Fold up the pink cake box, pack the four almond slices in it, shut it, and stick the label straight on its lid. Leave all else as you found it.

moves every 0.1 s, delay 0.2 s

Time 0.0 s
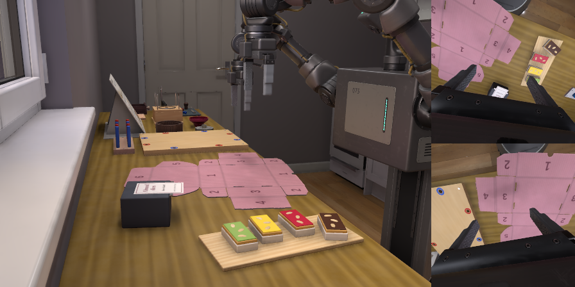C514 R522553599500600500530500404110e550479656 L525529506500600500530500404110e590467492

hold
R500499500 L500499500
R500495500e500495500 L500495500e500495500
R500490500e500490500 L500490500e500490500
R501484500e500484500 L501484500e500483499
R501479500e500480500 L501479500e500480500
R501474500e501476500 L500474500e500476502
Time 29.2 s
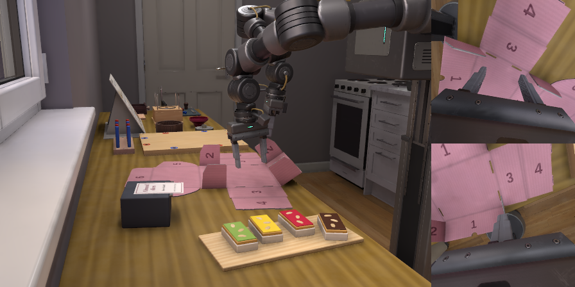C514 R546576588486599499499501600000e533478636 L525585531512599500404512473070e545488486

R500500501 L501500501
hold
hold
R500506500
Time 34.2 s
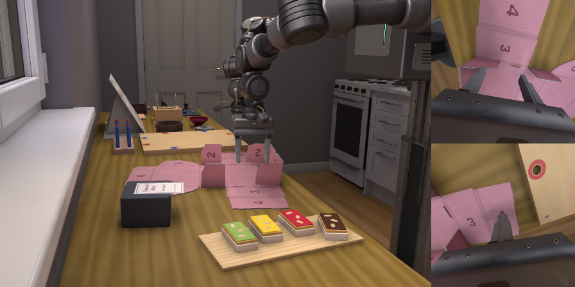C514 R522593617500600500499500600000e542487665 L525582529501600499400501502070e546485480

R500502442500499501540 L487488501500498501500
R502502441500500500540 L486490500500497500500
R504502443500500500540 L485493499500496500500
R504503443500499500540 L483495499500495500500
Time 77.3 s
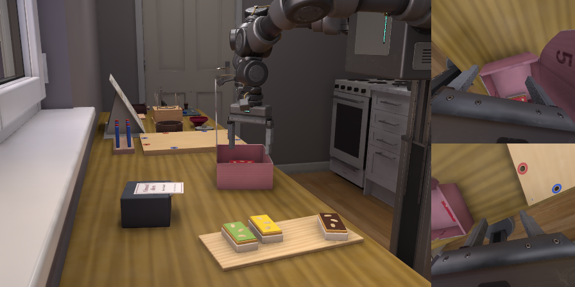C514 R526569619500600500502500600070e544475672 L523573521500600500416499554102e547473474

L501503433500520500500
L502507434499520500500e522495460
L503511434499520500500e523504462
L503515435500520500500e524509463
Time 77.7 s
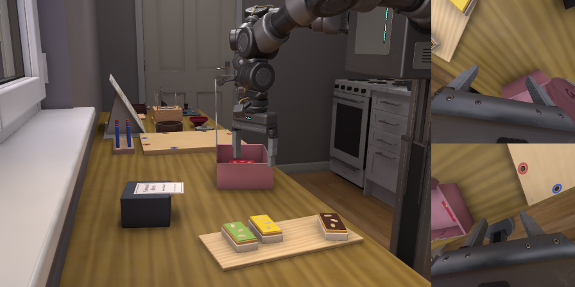C514 R526569619500600500502500600070e544475671 L523574496500600501433500574102e554471454

L503518435500520500500e526518462
Re499500500 L503519435500520500500e525517467
Re499501500 L504519435499520500500e525519471
L503516440500518501500e522514476
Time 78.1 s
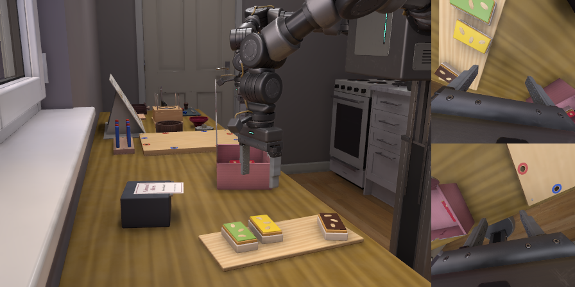C514 R526569619499600500502500600070e544475672 L523579471500600500454500589102e562473440

L503512458500513501500e515512483
L501505480
hold
L499499501499500500500
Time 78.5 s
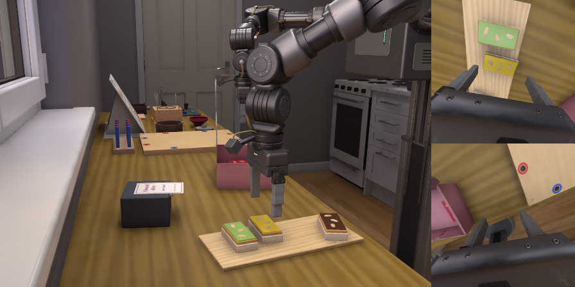C514 R526569619500600500502500600070e544475672 L524585449500600500475500597102e570479431

hold
L500500500
hold
hold
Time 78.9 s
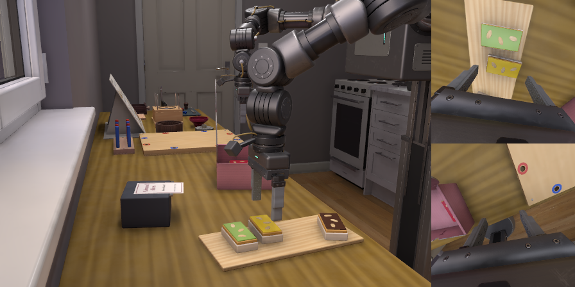C514 R526569619499600500502500600070e544475672 L524585449500600500476500597102e570480430

L500510500
L500521500
L501529500
L500529500500500500492
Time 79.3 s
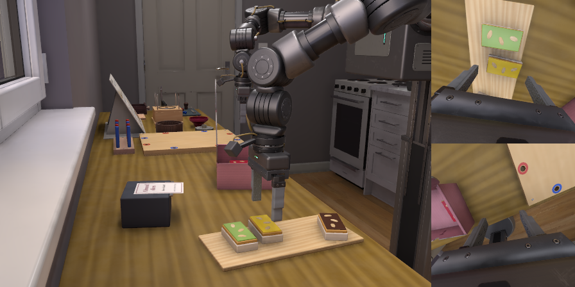C514 R526569619499600500502500600070e544475672 L524586448500600500476500597102e570480431

L500525500
L500519500
L500510500
hold
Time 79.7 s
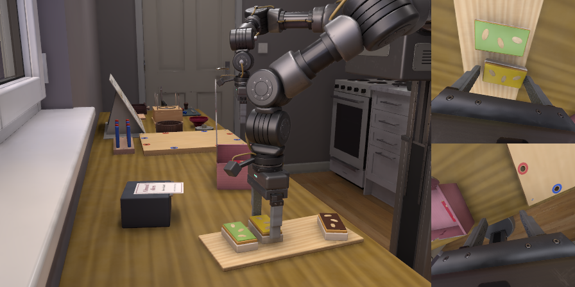C514 R526569619500600500502500600070e544475672 L524597448500600500476500597094e569487433

L500500500
L500500500500500500482
hold
hold
hold
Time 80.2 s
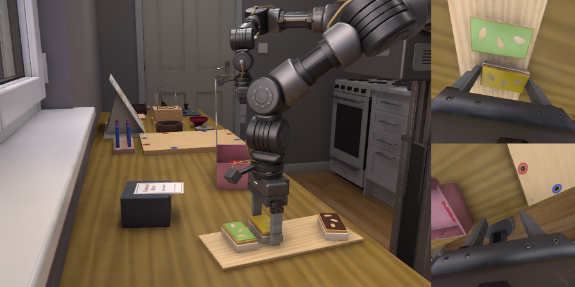C514 R526569619499600500502500600070e544475672 L524599448500600500476500597094e568489434

hold
hold
hold
L500474501
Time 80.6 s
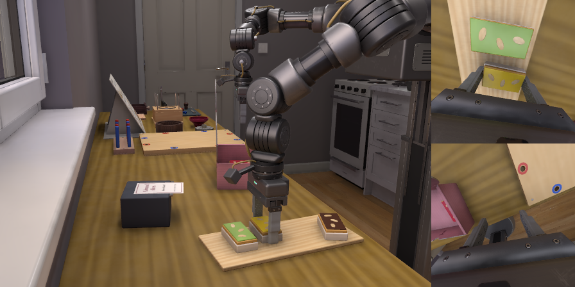C514 R526569619500600500502500600070e544475672 L524599448500600500476500597078e568489434

L500450504500499500500
L498434515500492501500e505457489
L500440529500484500500
L499456547500479500500
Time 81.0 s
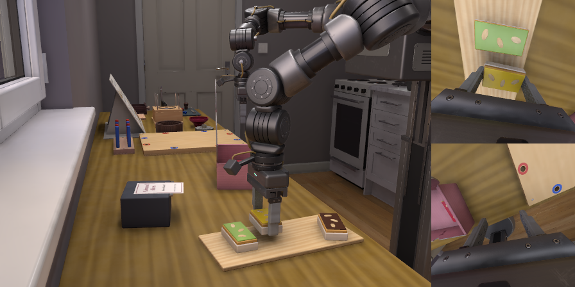C514 R526569619500600500502500600070e544475672 L523595449500600500476500597077e570484432

L497474559500478499500
L496490567500478499500
L496496570500477499500
L497500570501477500500
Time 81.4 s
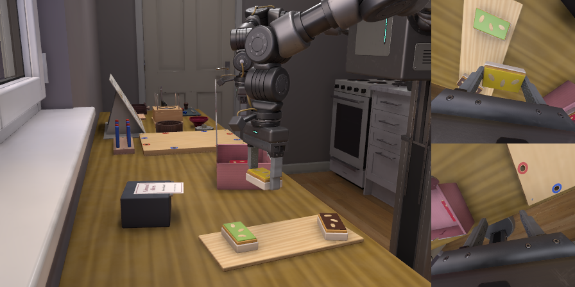C514 R526569619499600500502500600070e544475672 L524574463499600500454500589077e568475433

L498501570501477500500e471506541
L498502570500478500500
L498502570500478500500
L497503570500478500500
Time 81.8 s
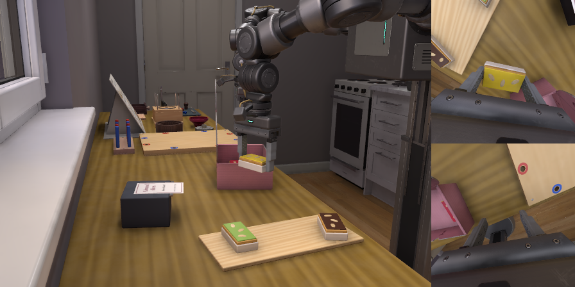C514 R526569619500600500502500600070e544475672 L523573489500600500430500572077e558477447

L497503570501477500500
L498503570501477500500e480507558
Re499497499 L498503569500477500500e484500561
L498503569500478500500e486500566
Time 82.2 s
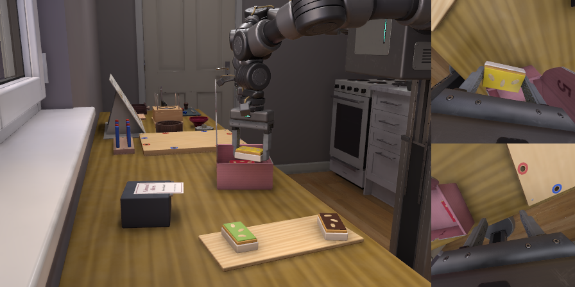C514 R526569619500600500502500600070e544475672 L522574515500600500413500549077e549481467

L498502570500478500500e491497568
L498503570500478500500e496501569
L498503565500479500500e500506565
L499502544500485500500e503508542
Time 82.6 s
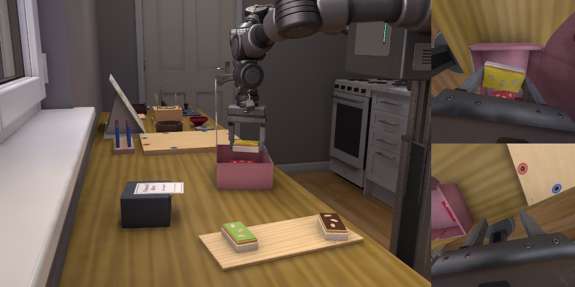C514 R526569619499600500502500600070e544474671 L522576541500600500402500522077e544482491

Le502503519
L499499502
hold
hold
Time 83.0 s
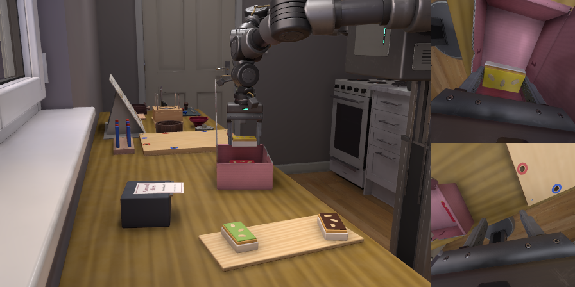C514 R526569620500600500502500600070e544474671 L522577560500600500400501502077e545483509

L500518500
L500537500
L501551498
L500550498
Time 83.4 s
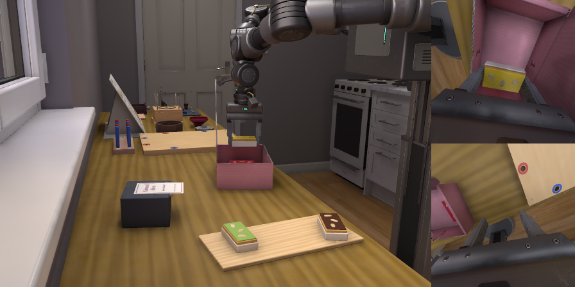C514 R526569619499600500502500600070e544474671 L522578559500600500400500502077e545484509

L500541498
L500531500
L501518503
L501509507500500501520
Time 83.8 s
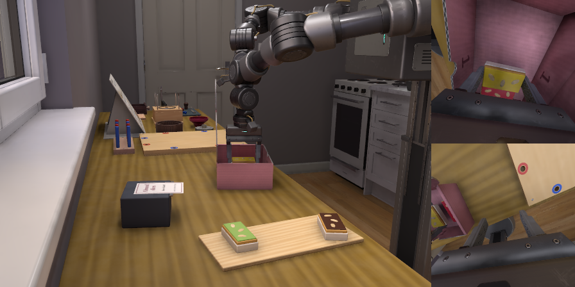C514 R526569619500600500502500600070e544474671 L522594559501600500400501502077e547497512

L500503506
hold
hold
hold
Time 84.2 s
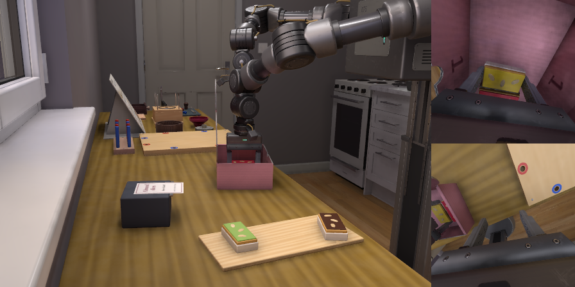C514 R526569619499600500502500600070e544474671 L522601560500600500400500502078e549501515

hold
L500495500
L501473500
L502449499
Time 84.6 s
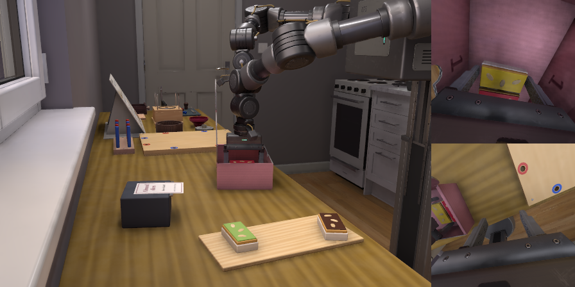C514 R526569619500600500502500600070e544474671 L522601560500600500400500502097e549501515

L503432495500503500500e489452478
L503433488500506499500e492449475
L503451467500512499500
L502473446500516499500
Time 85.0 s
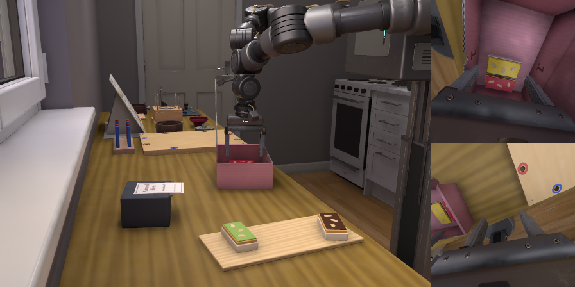C514 R526569619500600500502500600070e544474671 L523583560499600500400499504097e546491510

L502491430500520499500
L501498426500520500500
L502500426500521500500e509488435
L502500427500520500505e513486438
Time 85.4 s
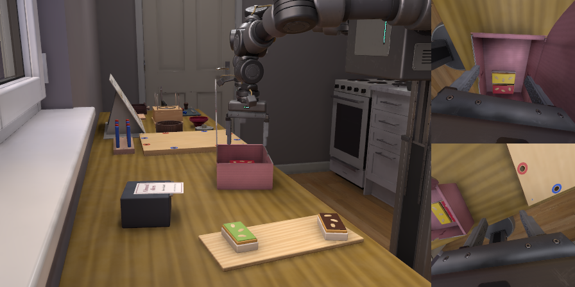C514 R526569619500600500502500600070e544474671 L523573540500600500403500525097e544479492

L502499427500521499500
L502500427500520499500
L501501426500520500500
L499503426500520500500
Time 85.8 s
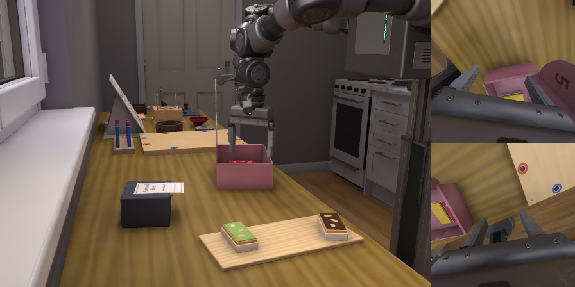C514 R526569619500600500502500600070e544474671 L523573513500600500413500549102e548474469

L494507428500521500500
L489510429499521500500e519497468
L486513431499521500500e516504475
L484515432499520501500e515511477
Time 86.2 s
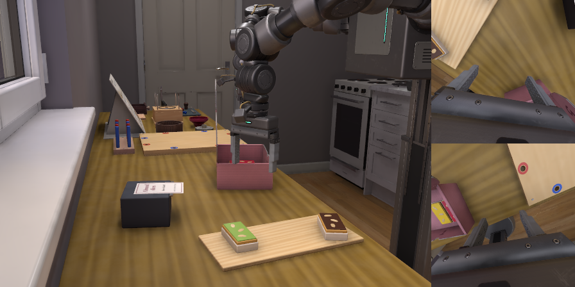C514 R526569619499600500502500600070e544474671 L521575486500600501429500570102e556472450

L484516432500520500500e513518482
L484516431500521500500e509519487
L484515431500521500500e506521493
L485515436500520501500e502521498
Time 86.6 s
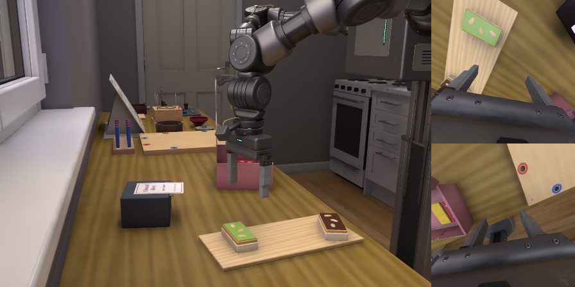C514 R526569619499600500502500600070e544475671 L514580460500600500449500586102e562476441

L490511456499513501500
L494505480
hold
L500499501500500500500
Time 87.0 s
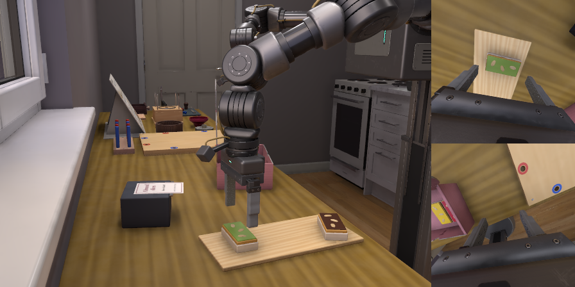C514 R526569619499600500502500600070e544474671 L509585440500600500469500595102e563483440

hold
hold
hold
L501511501
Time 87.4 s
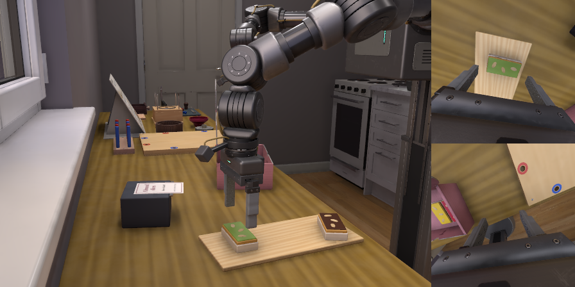C514 R526569619499600500502500600070e544474671 L509585440500600500469500595102e563483440

L501521501
L502530501
L500529501500501500492
L501526501
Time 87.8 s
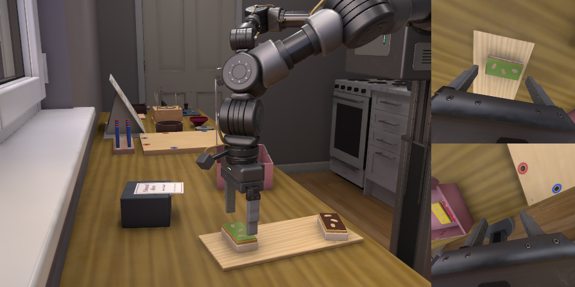C514 R526569619499600500502500600070e544474671 L509590440500600500469500595102e562486441

L500519500
L500510500
hold
hold
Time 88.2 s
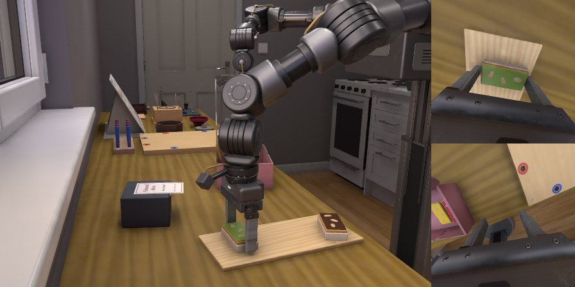C514 R526569619500600500502500600070e544474671 L509599440501600500470500595094e561493444

L500500500500500501482
hold
hold
hold
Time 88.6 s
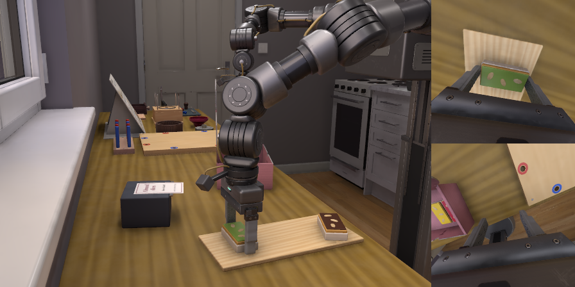C514 R526569619500600500502500600070e544474671 L509599440500600500470500595092e561494445

hold
hold
hold
L501476501
L501452504500498500500
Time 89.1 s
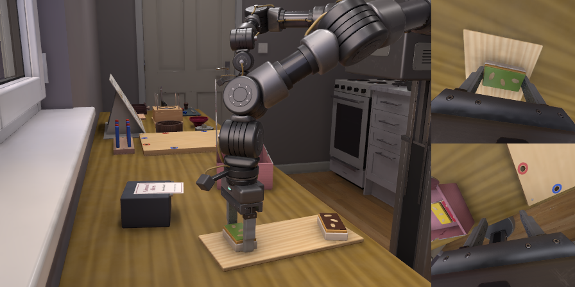C514 R526569619500600500502500600070e544474671 L509599440500600500470500595077e561494444

L502435514500492500500
L507440527500485499500
L511455544500480499500
L513472556500479500500
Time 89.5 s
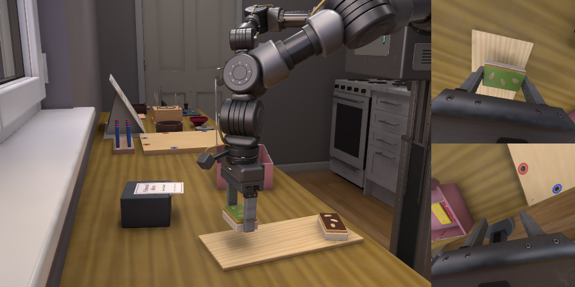C514 R526569619500600500502500600070e544474671 L510586441499600500467500594077e563484439

L515488564500479500500
L515495567500479500500
L515499568501478499500
L514500567501478499500
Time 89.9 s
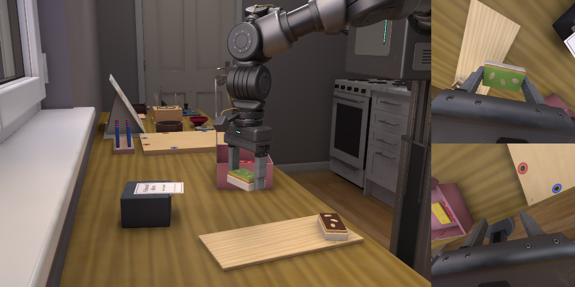C514 R526569619500600500502500600070e544474671 L515573460499600500444500583077e565477437

L511501568501478499500
L509502569500479500500e478506535
L505502569500479500500e474499544
L503502569500479500500e474499549
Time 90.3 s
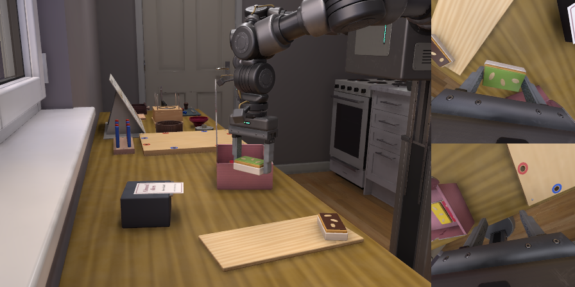C514 R526569619500600500502500600070e544474671 L520573485500600500423500564077e559480445

L500503568500478500500e476503553
L499504568500478500500e479505555
L498504568501479500500e481502558
L498504568501479500500e484503561
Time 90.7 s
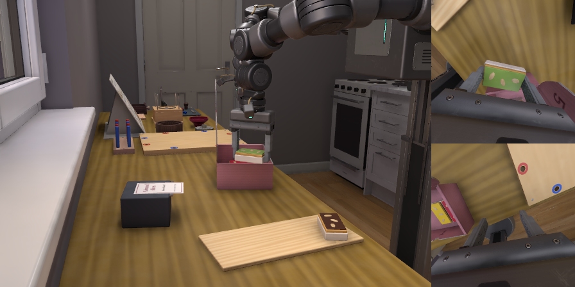C514 R526569619500600500502500600070e544474671 L522574510500600500409500541077e550481462

L497502569500479500500e489499564
L498504565500480500500e493501562
L499503544500486500500e496500544
L499500520e499500519
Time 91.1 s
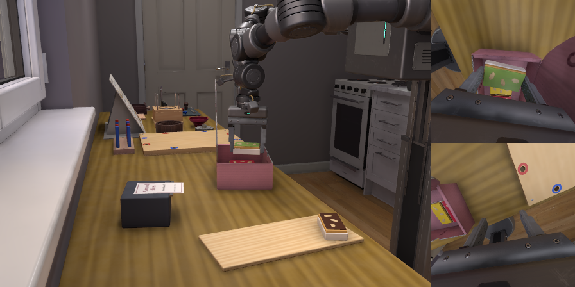C514 R526569619499600500502500600070e544474671 L522576536500600500401500514077e545482485

hold
L500500497
hold
hold
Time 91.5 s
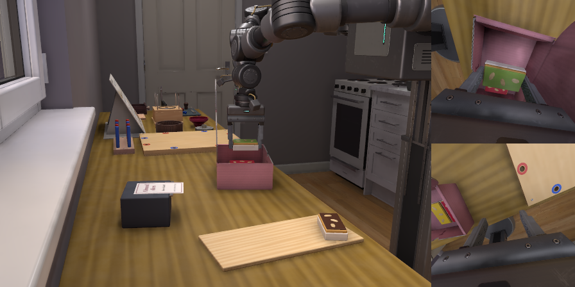C514 R526569620500600500502500600070e544475671 L522577547500600500400500502077e544482497

hold
L500499501
hold
hold
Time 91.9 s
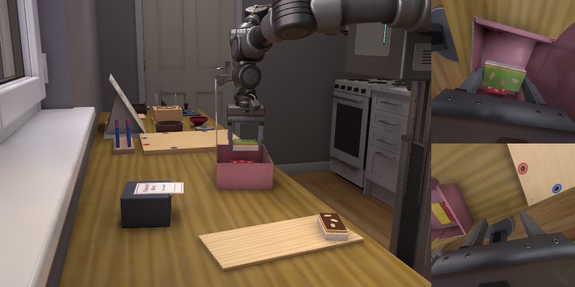C514 R526569619500600500502500600070e544474671 L522577547500600500400500502077e544482496

L500518500
L500537500
L501551500
L500549500
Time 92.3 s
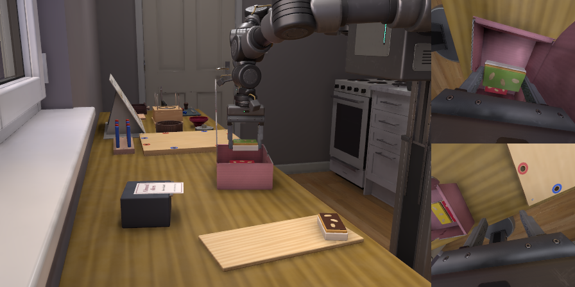C514 R526569619499600500502500600070e544474671 L522578547500600500400500502077e544483497

L500542500
L501531500
L500518504
L501509507500500500520
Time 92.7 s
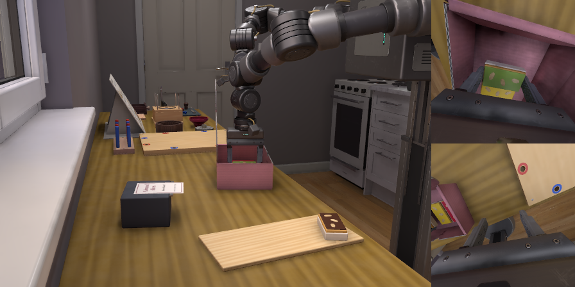C514 R526569619500600500502500600070e544474671 L522596547500600500400500502077e546496500

L500503507
hold
hold
L500496500
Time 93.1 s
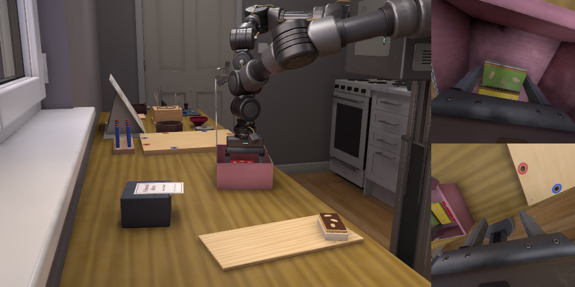C514 R526569619499600500502500600070e544474671 L522601549500600500400500502095e547500503

L500479500
L501459500e494469489
L502445500e493459487
L503443497500502500500
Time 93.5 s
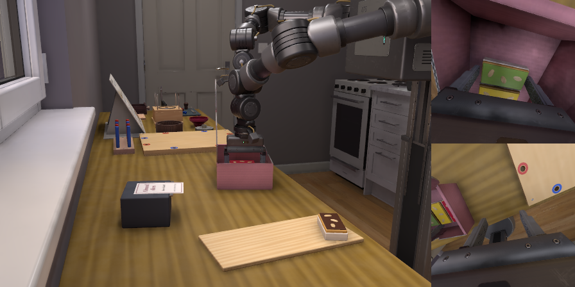C514 R526569619500600500502500600070e544475671 L522599549500600500400500502097e547499503

L503451486500509500500
L502460472500517500500
L502477458500521500500
L502490448500523499500
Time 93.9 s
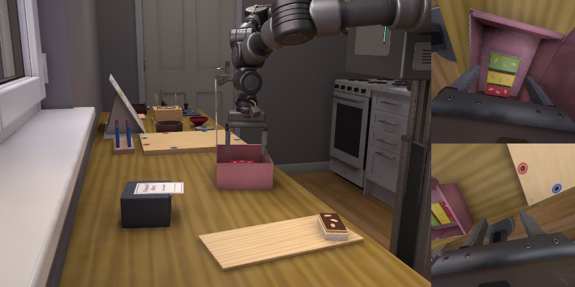C514 R526569619500600500502500600070e544474671 L523579548499600500400499506097e544484497

L502499443500523499500
L501500442500523499500e510488454
L501500443500523500500e512487455
L502500443500523500505
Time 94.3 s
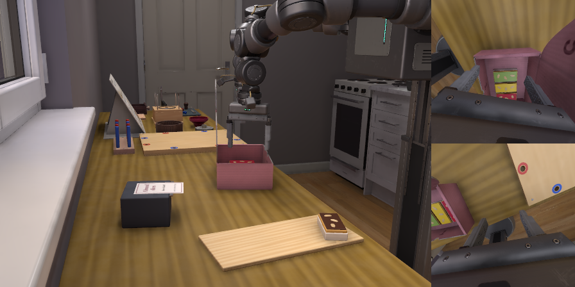C514 R526569619500600500502500600070e544474671 L523573530500600500406500534097e545477480

L502500443500522500500
L502500442500522500500
L505501444500522500500
L512503445499523500500
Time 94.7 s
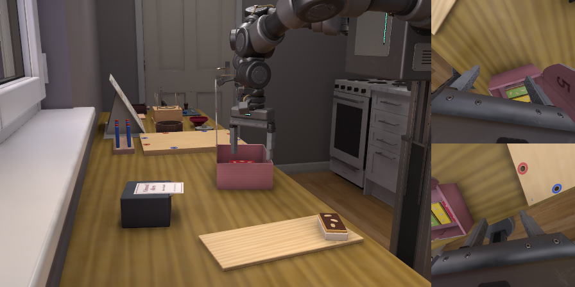C514 R526569619500600500502500600070e544475671 L523573509500600500420500560097e550473463

L523506450499523500500e523494461
L531509455500523500500e527500458
L537511459500523500500e531508456
L540512460500523500500e534512457
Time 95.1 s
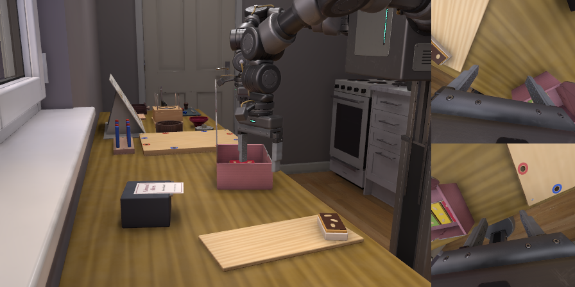C514 R526569619500600500502500600070e544474671 L526574489500600500440500580102e557471448

L540512460500523500500e538515457
L540511461500522500500e539512461
L540512461500522500500e541512463
Re500500501 L540511461500523500500e545513464
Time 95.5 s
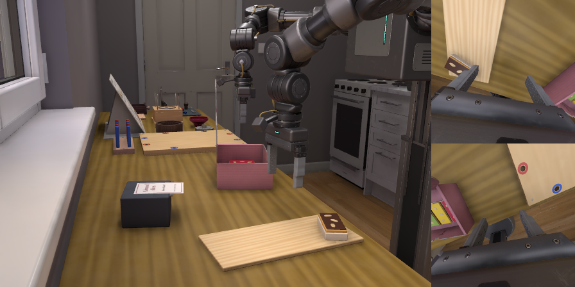C514 R526569619500600500502500600070e544475671 L540578473500600500467500594102e569474432

L540512461500523500500e548514467
L537511464500521500500
L525507475500515500500
L513504488
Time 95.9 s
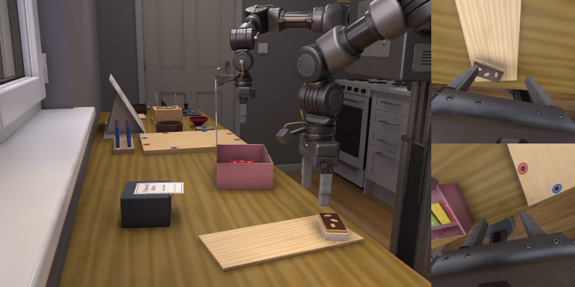C514 R526569619500600500502500600070e544475671 L554583458500600500495500600102e585479418

L502500498
hold
hold
hold
